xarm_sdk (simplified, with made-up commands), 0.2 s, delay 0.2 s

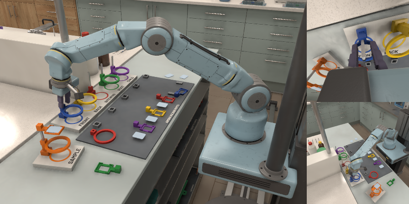R 694 276 983, 19 1 -98, -1 -100 -1, 27. Camera 20 972 1529, 34 -79 -51, -92 -39 -2
arm.set_servo_cartesian([694.2, 275.8, 983.3, -179.5, -10.8, -0.5])
arm.set_gripper_position(320)

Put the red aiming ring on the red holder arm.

arm.set_servo_cartesian([628.5, 292.4, 978.5, -179.5, -10.7, -0.5])
